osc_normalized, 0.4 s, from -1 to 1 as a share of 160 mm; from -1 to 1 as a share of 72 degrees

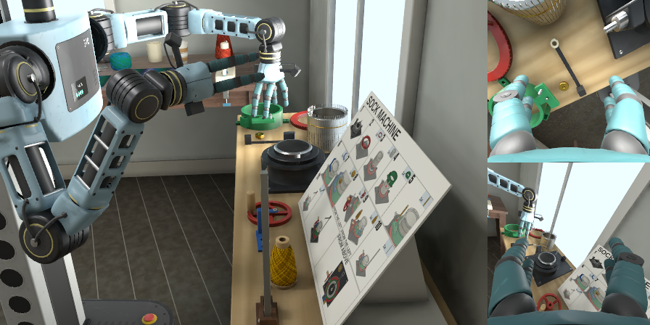R 461 -130 1087, 62 78 -7, 75 -56 36, 112, tips 19 -66 131, 19 66 131, -19 66 131, -19 -66 131. L 529 326 870, -2 -3 -100, -45 -89 3, 112, tips 19 66 131, 19 -66 131, -19 -66 131, -19 66 131. Base. Camera 550 -1024 1321, -7 90 -42, 100 6 -4

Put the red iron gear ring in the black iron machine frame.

[-0.002, 0.009, 0.002, 0.000, 0.000, 0.000, -1.00, 0.000, 0.000, 0.000, 0.000, 0.000, 0.000, 0.000, 0.000, 0.000, 0.000, 0.000, 0.000, -0.001, 0.007, -0.002, 0.000, 0.000, 0.000, -1.00, 0.000, 0.000, 0.000, 0.000, 0.000, 0.000, 0.000, 0.000, 0.000, 0.000, 0.000, 0.000, 0.429, 0.368, 0.036]
